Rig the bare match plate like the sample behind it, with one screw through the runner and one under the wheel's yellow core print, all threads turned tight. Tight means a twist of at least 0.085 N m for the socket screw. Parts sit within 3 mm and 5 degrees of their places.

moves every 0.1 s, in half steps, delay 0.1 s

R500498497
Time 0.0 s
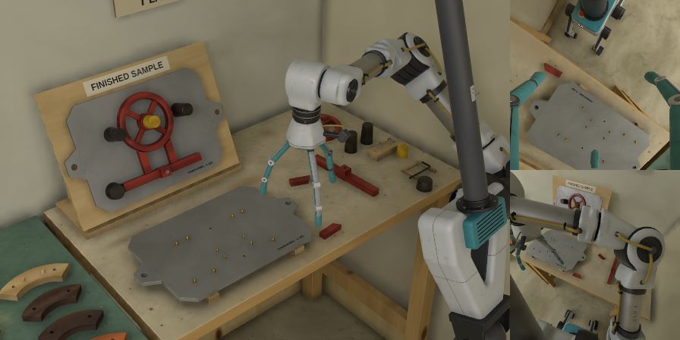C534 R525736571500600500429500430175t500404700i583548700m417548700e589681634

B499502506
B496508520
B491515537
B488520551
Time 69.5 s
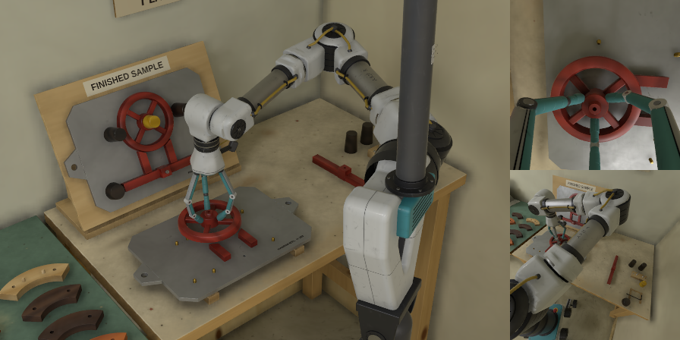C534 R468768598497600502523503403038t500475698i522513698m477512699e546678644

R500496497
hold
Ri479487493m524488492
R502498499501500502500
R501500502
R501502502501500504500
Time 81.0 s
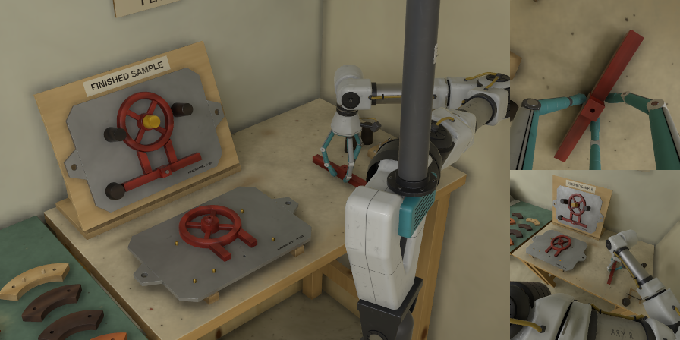C534 R559785665500600500424500435033t500477700i520512699m480512700e645707633

Rt500510497i489493497m511493496
Rt500510497i489493497m511493496
Rt500511497i489492497m510492497
Ri490493497m509492497
hold
Ri491492496
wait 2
R499478496e503506498
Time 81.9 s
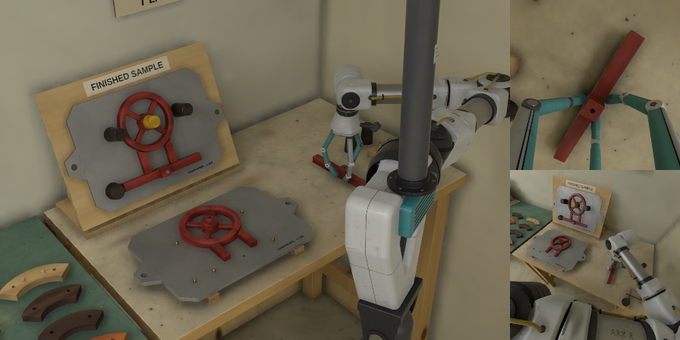C534 R559785665500600500424500435029t500478699i518511699m483511699e645707633

R497456492500498500500e503506498
R488428479500490500500i491492497m508491497e495506504
R476410460500480500500
R454414429500466500500
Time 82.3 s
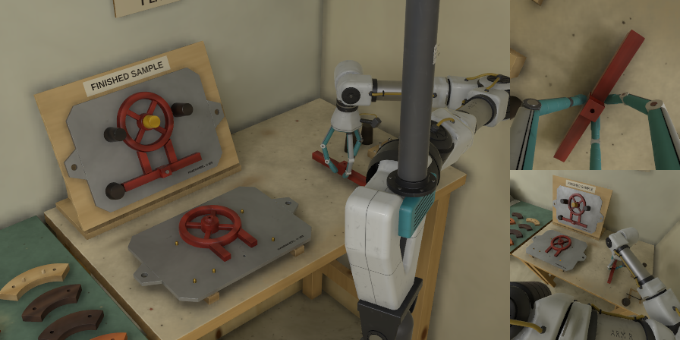C534 R557776663499600500427500431029t500478699i518511699m483510699e645708633

R434430402500458500500
R423454390500454500500i492491497
R425474392499454498500
R430488410499458498500
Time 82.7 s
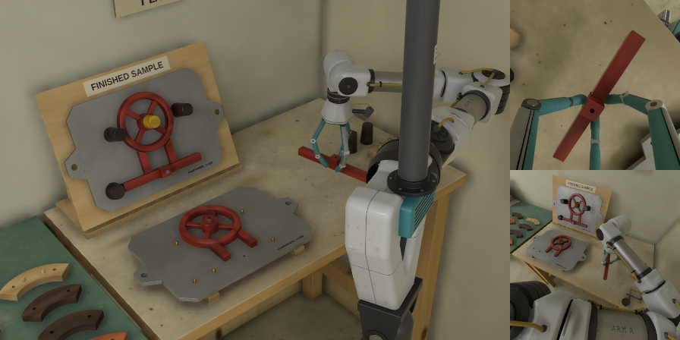C534 R547768649499600501443500418029t500478699i518511699m483510699e637703639

R433494427500462500500
R420496430500458500500
R402496422498450501500
R386496407498440501500
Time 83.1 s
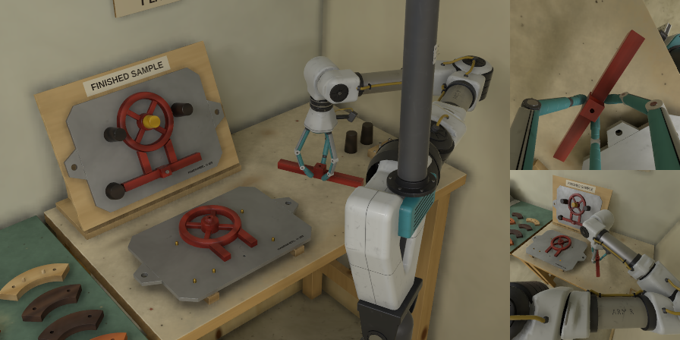C534 R536767637500600501463501407029t500478699i518511699m483510699e624697646

R381496393498434501500
R385496381500432500500e347432534
R391496372498430501500e340428521
R400496365500432500500
